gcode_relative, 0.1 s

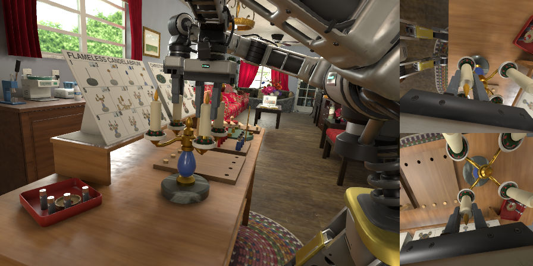R 506 -82 265, 0 0 -100, -11 99 0, 26. L 365 47 254, 0 0 -100, 100 -7 0, 27. Base. Camera 185 566 340, 34 -91 -24, -93 -36 7

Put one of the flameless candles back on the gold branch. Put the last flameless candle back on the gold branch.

T1 G91 G1 X-0.3 Y-0.3 Z-0.5 A0.0 B-0.1 C-5.7 S0.0
T2 G91 G1 X0.1 Y-0.2 Z-0.4 A0.0 B0.0 C-5.7 S17.1
